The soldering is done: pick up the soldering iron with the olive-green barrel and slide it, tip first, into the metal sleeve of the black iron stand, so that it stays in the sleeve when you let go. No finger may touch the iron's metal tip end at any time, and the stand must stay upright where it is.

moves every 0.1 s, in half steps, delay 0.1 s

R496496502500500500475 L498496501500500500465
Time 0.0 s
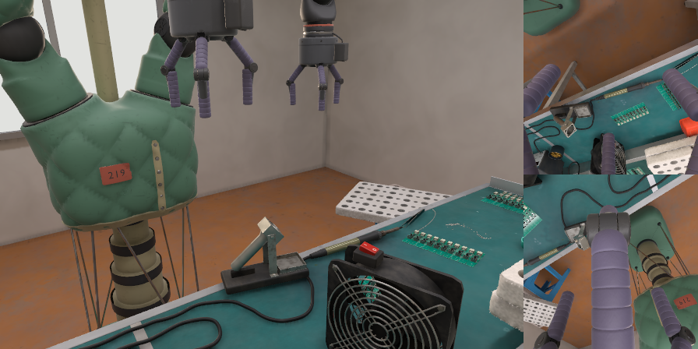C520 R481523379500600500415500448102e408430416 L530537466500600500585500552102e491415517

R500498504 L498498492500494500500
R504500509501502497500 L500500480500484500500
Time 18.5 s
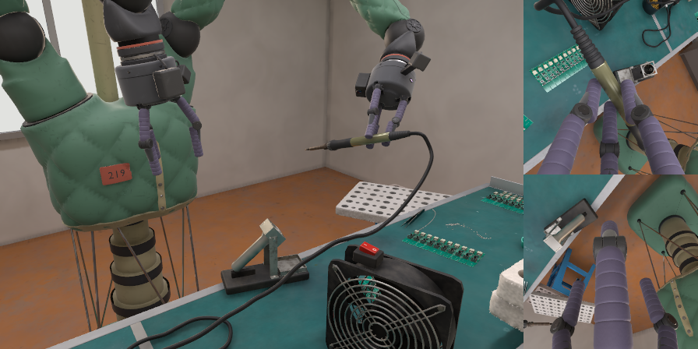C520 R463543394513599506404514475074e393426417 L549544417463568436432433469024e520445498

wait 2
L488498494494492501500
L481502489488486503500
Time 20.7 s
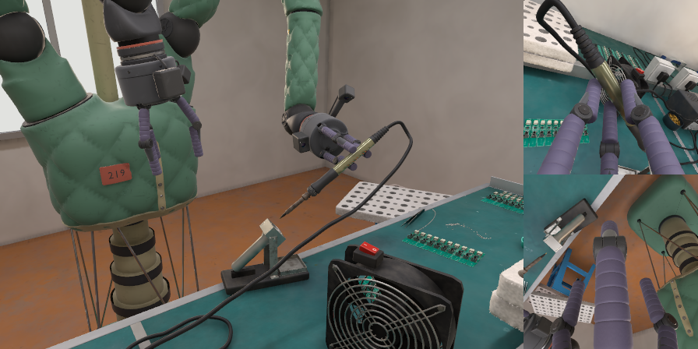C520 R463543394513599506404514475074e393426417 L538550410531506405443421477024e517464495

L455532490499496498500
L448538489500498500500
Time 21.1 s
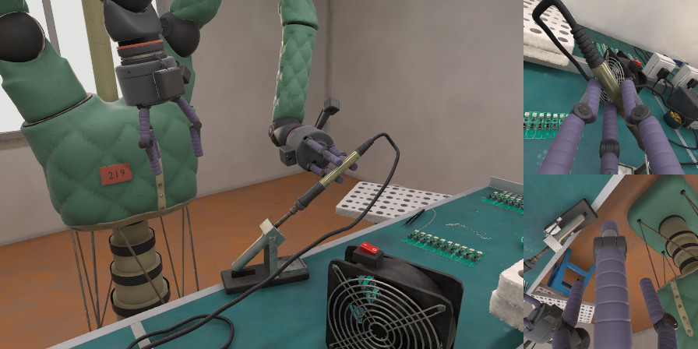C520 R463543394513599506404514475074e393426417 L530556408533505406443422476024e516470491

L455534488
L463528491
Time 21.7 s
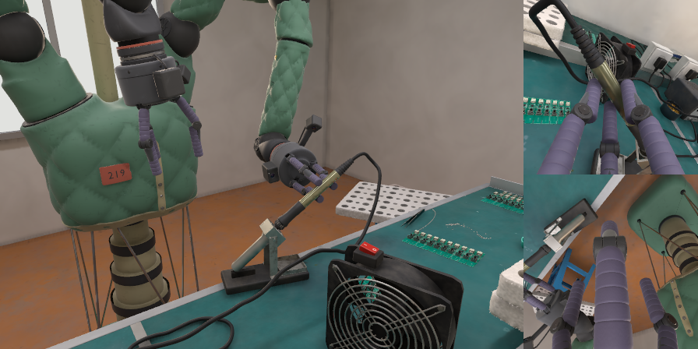C520 R463543394513599506404514475074e393426417 L524562406532505406443422476024e516475487

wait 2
L499496498
L497498499
L496498497
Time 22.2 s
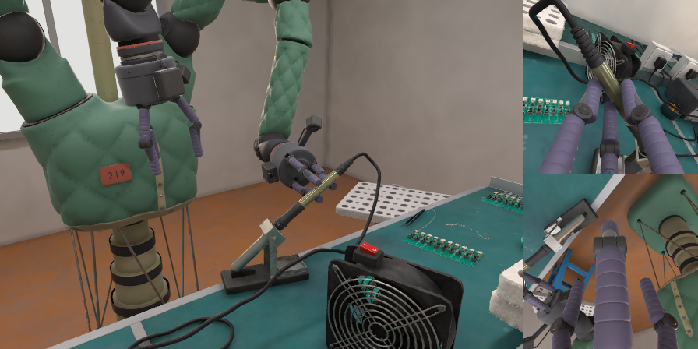C520 R463543394513599506404514475074e393426417 L524562406532505406443422476024e516476487

L493500499
L493500499
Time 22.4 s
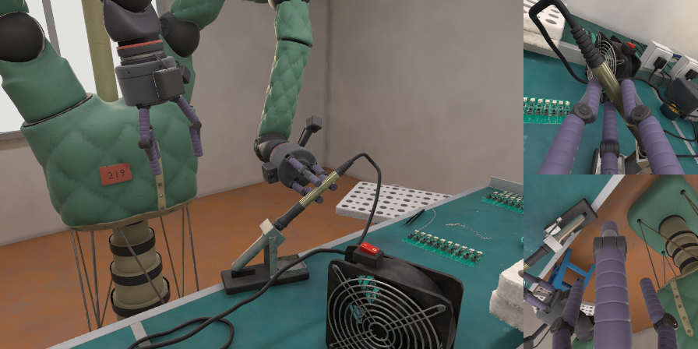C520 R463543394513599506404514475074e393426417 L523562406532505406443422476024e516476487

L493502499
L493502499
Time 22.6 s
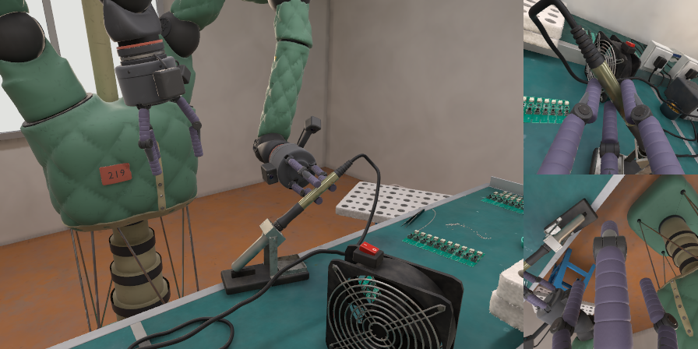C520 R463543394513599506404514475074e393426417 L523563406532505406443422476024e515476486

L491502500
L488502499
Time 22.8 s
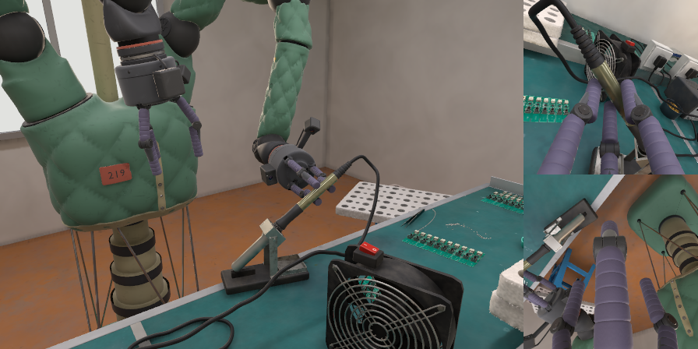C520 R463543394513599506404514475074e393426417 L523563406532505406443422476024e515477486

L488504499
L488504497
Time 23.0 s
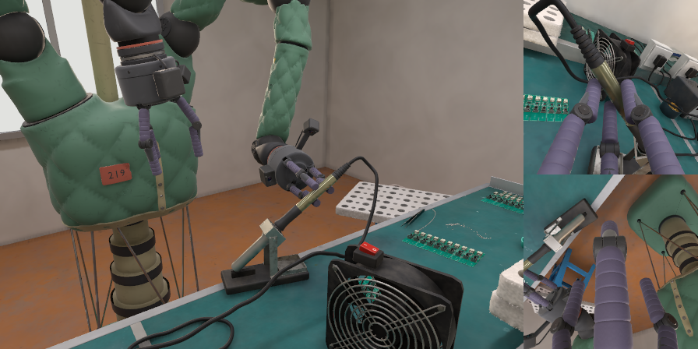C520 R463543394513599506404514475074e393426417 L522564406532505406443422476024e515477486

L488506497
L486506498
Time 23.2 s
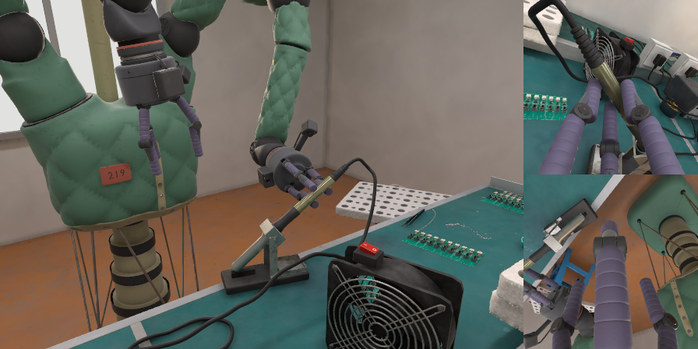C520 R463543394513599506404514475074e393426417 L521565405533505406443422476024e515478485

L488504499
L491502500
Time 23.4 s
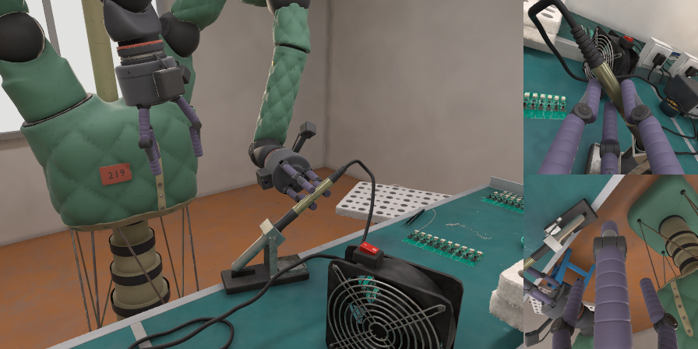C520 R463543394513599506404514475074e393426417 L520565405532505406443422476024e515479485

L496498500
hold
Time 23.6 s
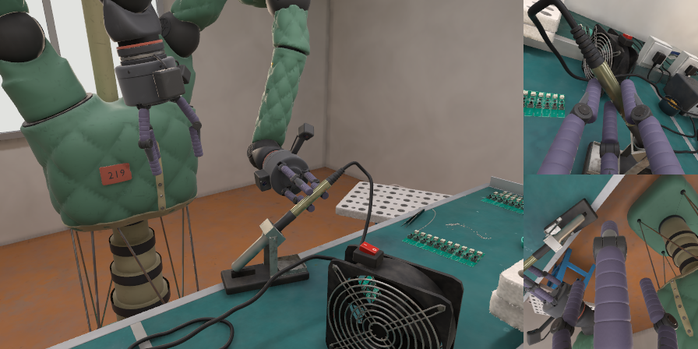C520 R463543394513599506404514475074e393426417 L520566405532505406443422476024e515479484

hold
hold
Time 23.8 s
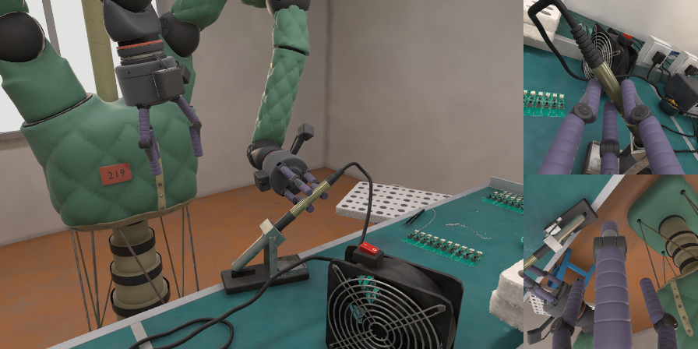C520 R463543394513599506404514475074e393426417 L520566405532505406443422476024e515479484

hold
L498496501500500500540
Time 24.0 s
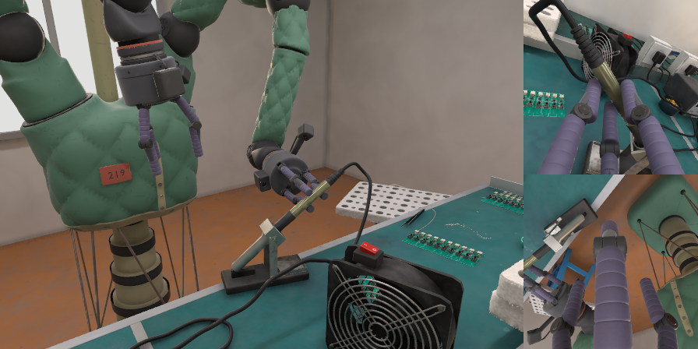C520 R463543394513599506404514475074e393426417 L520566405532505406443422476024e515479484

L495496504500500500540
L490492520500500500540
L486484540500500500540
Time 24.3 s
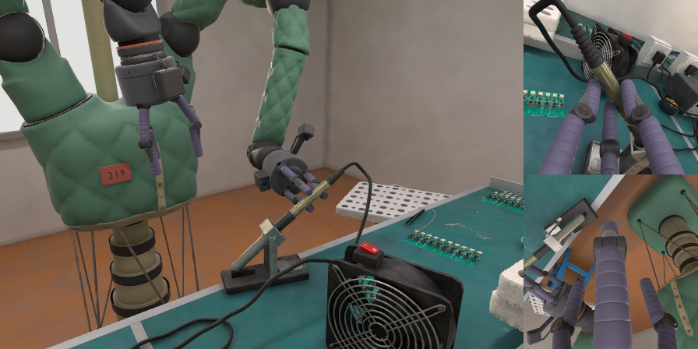C520 R463543394513599506404514475074e393426417 L519566406532505406443422476024e515479485

L485462562500500500540
L489438571500500500540
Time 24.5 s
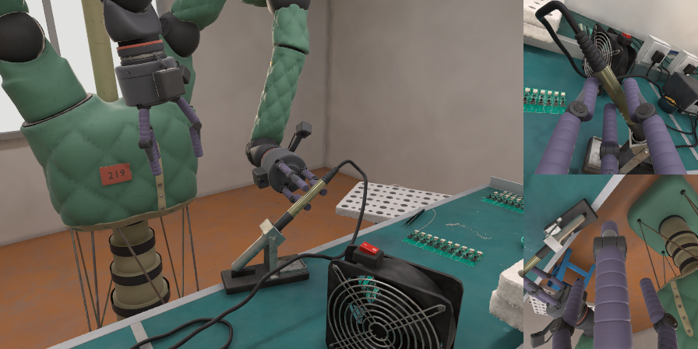C520 R463543394513599506404514475074e393426417 L518564410532505406443422476046e515477488

L501416564500500500531
L511404548
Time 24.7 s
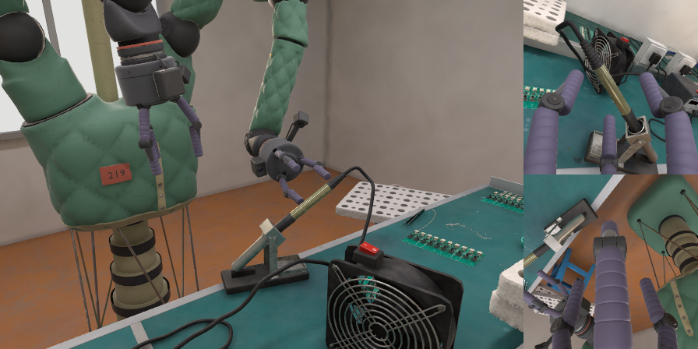C520 R463543394513599506404514475074e393426417 L518558416533506406443422476064e515471493

L518408529
L517424516
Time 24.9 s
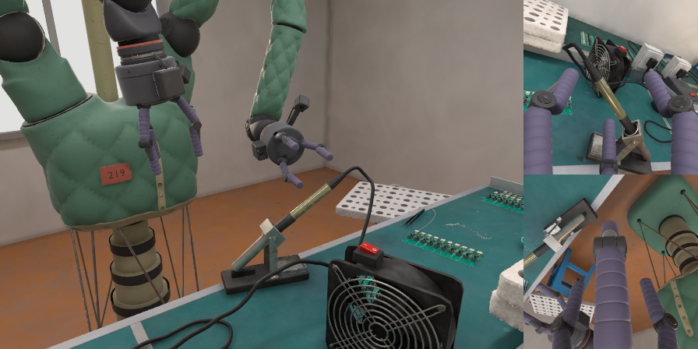C520 R463543394513599506404514475074e393426417 L520550419533506406443422476077e514463497

L512450507
L504474503497500499500
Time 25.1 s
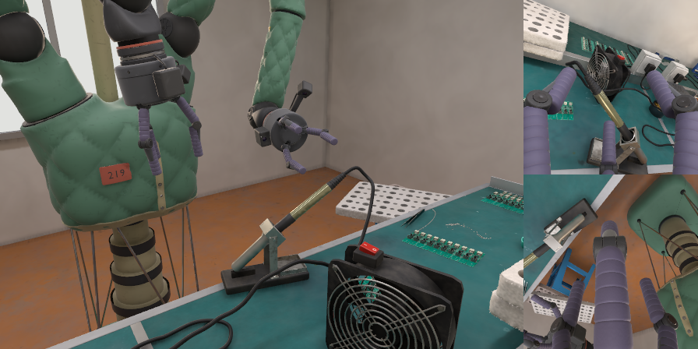C520 R463543394513599506404514475074e393426416 L521546420533506406443422476077e512458499

L501488502
hold
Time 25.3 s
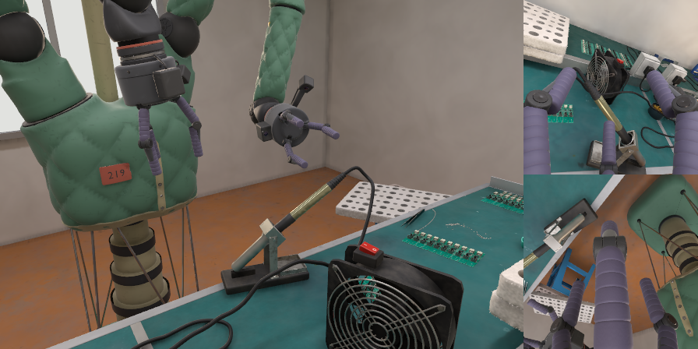C520 R463543394513599506404514475074e393426416 L521545420533505406443422476077e512458500

hold
hold
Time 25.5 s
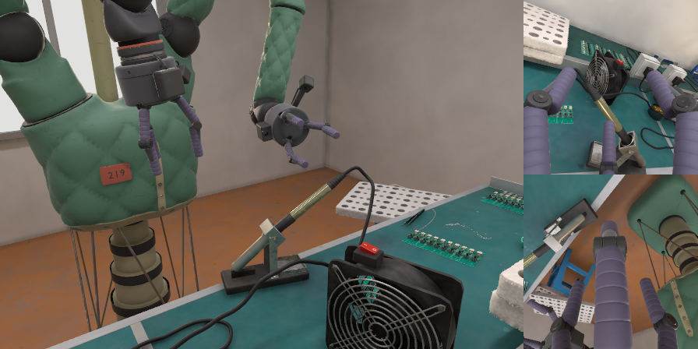C520 R463543394513599506404514475074e393426417 L522545420533505406443422476077e512458500

hold
hold
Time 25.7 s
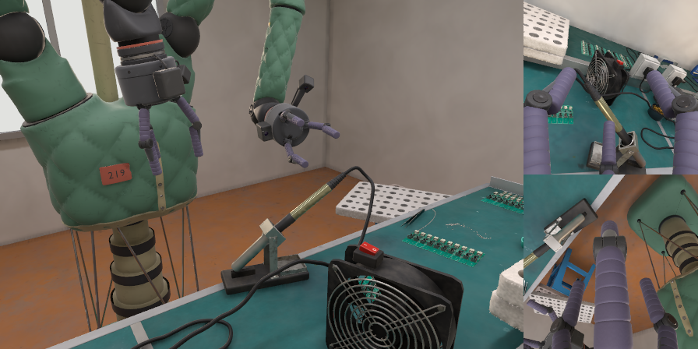C520 R463543394513599506404514475074e393426417 L522544420533505406443422476077e512458500

hold
hold
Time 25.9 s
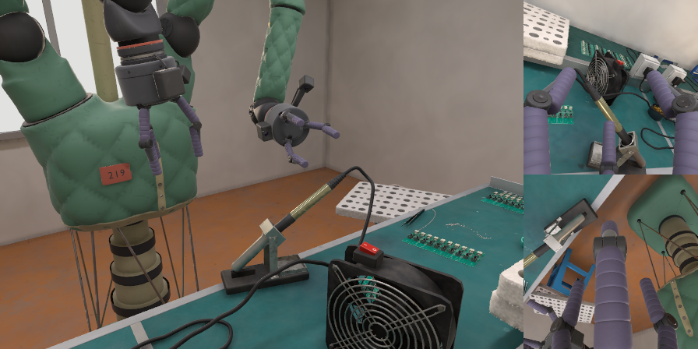C520 R463543394513599506404514475074e393426417 L522545420533505406443422476077e512458500

hold
hold
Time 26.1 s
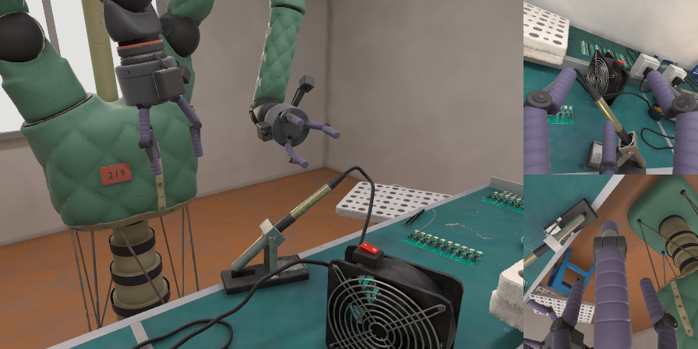C520 R463543394513599506404514475074e393426417 L522545420533505406443422476077e512458500

done
